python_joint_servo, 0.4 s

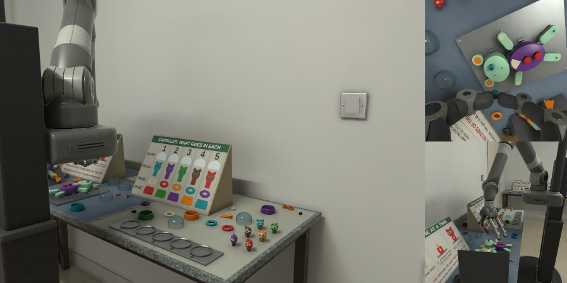R joints -53 38 5 115 1 23 -114, 325 452 118, 0 16 -99, -94 35 5, 5, tips 0 -16 158, 30 116 164, 0 12 160, -30 116 164. Torso joints 855. Base. Camera -376 -929 441, 73 67 -15, 67 -74 1
arm.servo_j([-0.926, 0.661, 0.081, 2.004, 0.010, 0.394, -1.996])
arm.gripper.move(0.005)
arm.move_thumb(0.000, -0.016, 0.158)
arm.move_index(0.030, 0.116, 0.164)
arm.move_middle(0.000, 0.012, 0.160)
arm.move_ring(-0.030, 0.116, 0.164)
torso.move(0.855)
base.move(0.000, 0.000, 0.000)

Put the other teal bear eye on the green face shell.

arm.servo_j([-0.930, 0.773, 0.089, 1.971, 0.016, 0.294, -1.965])
arm.gripper.move(0.001)
arm.move_thumb(0.000, -0.014, 0.157)
arm.move_middle(0.000, 0.011, 0.159)
